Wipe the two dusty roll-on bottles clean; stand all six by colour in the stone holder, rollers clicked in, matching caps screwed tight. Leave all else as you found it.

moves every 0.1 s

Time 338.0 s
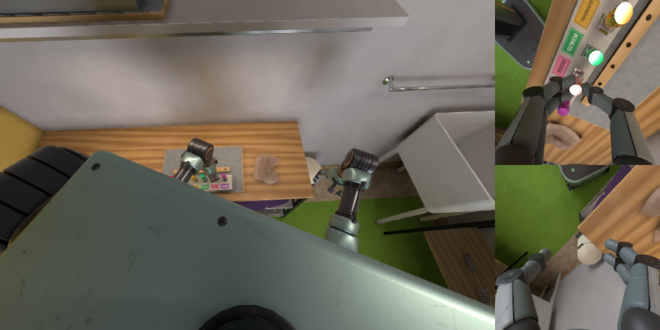C564 R584675310500600500424500565080t500451646i512548646m488548646e555626236 L457690329500600500462500593008t500513645i512489646m488488646e425625257 E522564

L500501499500557500500
L500501499500543500500
L500500499501520500500
hold
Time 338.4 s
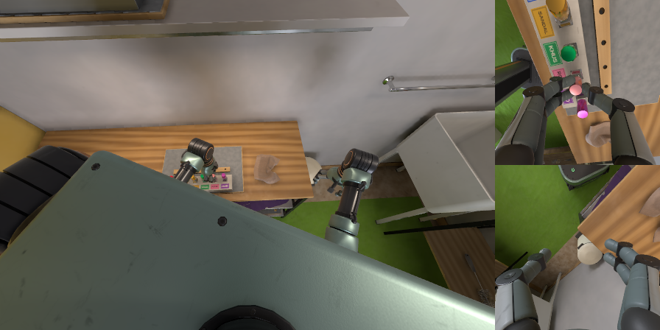C564 R584675310500600500424500565080t500451646i512548646m488548646e555626236 L457690329500600500520500598008t500513645i512489646m488488646e425625256 E522564

hold
Lt500481491i500515493m500515493
L500501500t500491496i500507497m500507497
Lt500501500i500500501m500500501
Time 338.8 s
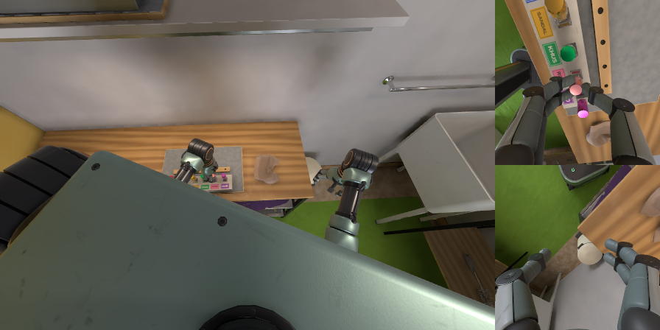C564 R584675310500600500424500565080t500451646i512548646m488548646e555626236 L457690329500600500521500598009t500514645i512488647m488487646e425625256 E522564

Lt500502500i500498500m500498500
L500501499500495500500t500502500i500497500m500497500
L500501499500476500500t500503499i500496499m500496499
L500500499500456500500t500506500i500492500m500493500
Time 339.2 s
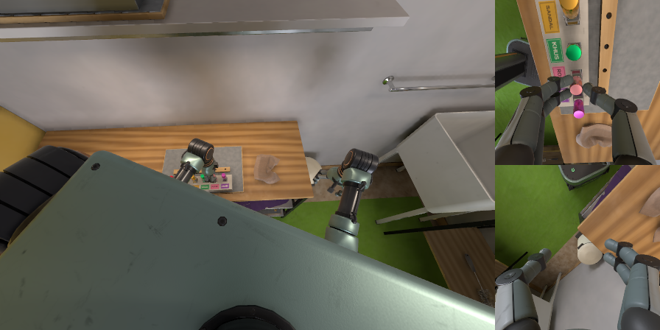C564 R584675310500600500424500565080t500451646i512548646m488548646e555626236 L457690329500600500498500600016t500517645i512485646m488484646e425626256 E522564

L499500499500445500500t500506500
L499501499500442500500m500496500
L499501499500443500500
L500500499500442500500
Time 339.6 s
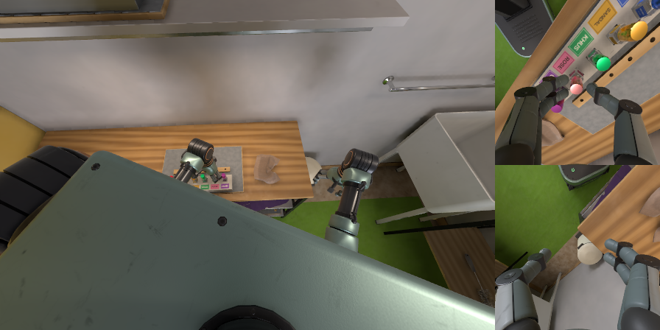C564 R584675310500600500424500565080t500451646i512548646m488548646e555626236 L457690329500600500424500565026t500522645i512479647m488479646e425625256 E522564

L500500499500441500500
L500501499500442500500
L499501499500441500500
L500500499500443500500
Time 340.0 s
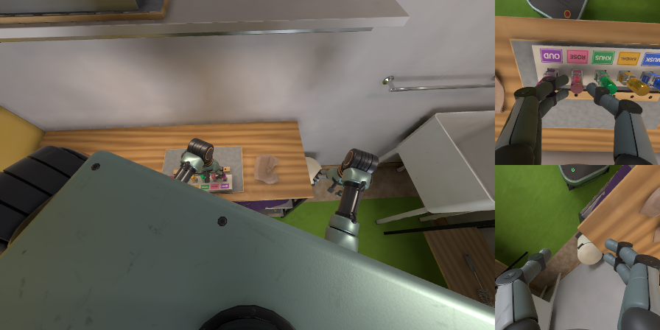C564 R584675310500600500424500565080t500451646i512548646m488548646e555626236 L457690329500600500401499485026t500522645i512479647m488479646e425625256 E522564

L500500499501441500500
L500501499501442500500
L500501498500453499500
L500501499500474499500
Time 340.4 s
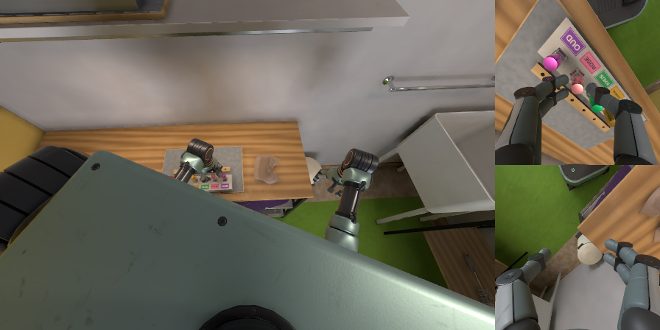C564 R584675310500600500424500565080t500451646i512548646m488548646e555626236 L457690328500600500436500423026t500522645i512479647m488479646e425625256 E522564

hold
hold
L500500499
Lt500496500i500506499m500504500
hold
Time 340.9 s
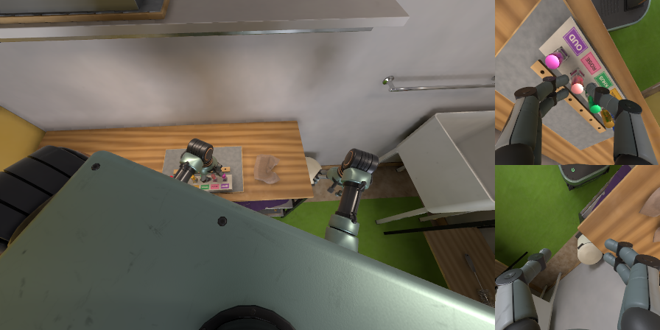C564 R584675310500600500424500565080t500451646i512548646m488548646e555626236 L457690328500600500438500421023t500521645i512481647m488480646e424625256 E522564

Lt500496500i500505500m500504500
Lt500496500i500504500m500504500
Lt500496500i500504500m500504500
Lt500496500i500505500m500504500
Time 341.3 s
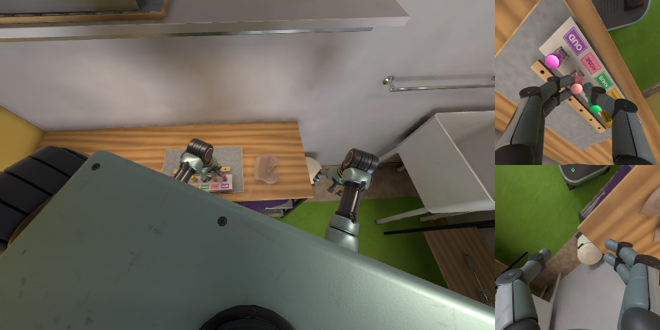C564 R584675310500600500424500565080t500451646i512548646m488548646e555626236 L457690328500600500438500421014t500516645i512486646m488485646e424625256 E522564

Lt500496500i500505500m500505500
Lt500501500i500499500m500505500
Lt500499500i500501500m500501500
Lt500489495i500509496m500507497
Lt500477489i500518492m500514493
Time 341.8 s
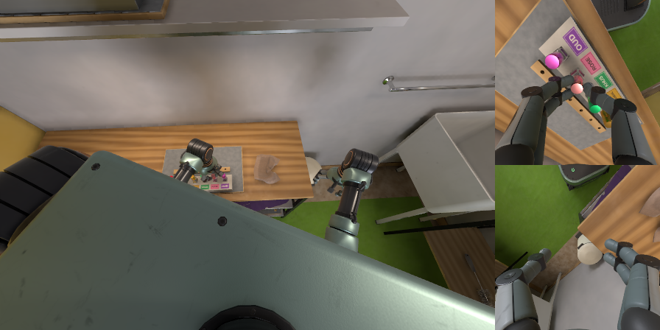C564 R584675310500600500424500565080t500451646i512548646m488548646e555626236 L457690328500600500438500421013t500517646i512487647m488487647e424625256 E522564

Lt500477489m500515493
Lt500480490i500518492
Lt500480490m500515494
Li500519491m500515493
Lt500479489
Li500520491m500515493
